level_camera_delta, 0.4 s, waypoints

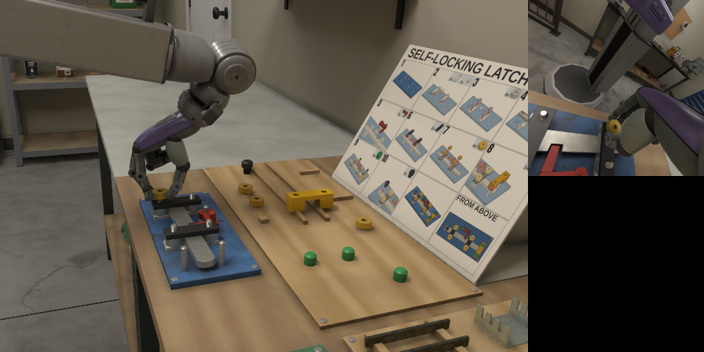R -158 328 791, 0 100 0, -100 0 4, 18, tips 15 30 122, 23 62 122, 6 64 122, -8 29 64, -17 31 56. Base. Camera 376, 1 35 94, 100 -3 0

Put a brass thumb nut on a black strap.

R500501500499570500485t500513496i499496499m500495498r500501499l501500500 B500500500
